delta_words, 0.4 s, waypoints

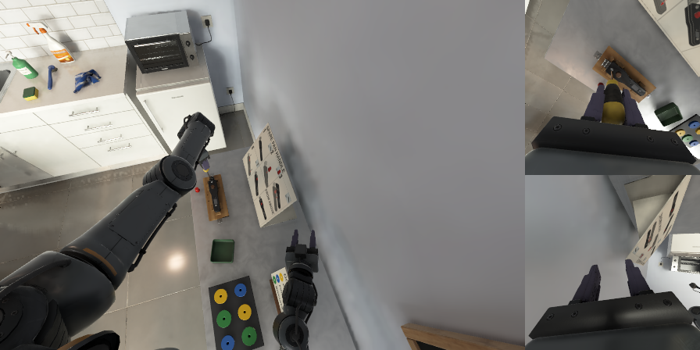R 144 713 170, 24 46 86, -95 29 12, 46. L -270 802 513, 1 100 -2, 69 -2 -72, 30. Base. Camera 1012, 0 87 50, 100 0 0

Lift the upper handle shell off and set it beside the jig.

L up 29 tipaway 0 close 30 B500500500
